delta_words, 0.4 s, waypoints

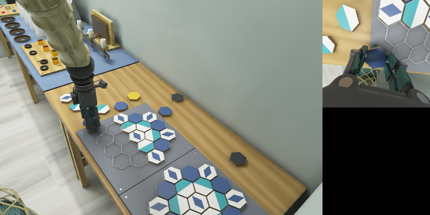R -233 619 660, 0 100 1, 47 1 -88, 55. Base. Camera 1488, 4 64 77, 100 -6 0

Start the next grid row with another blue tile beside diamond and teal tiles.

R right 131 up 2 near 95 ccw 6 close 2 B500500500
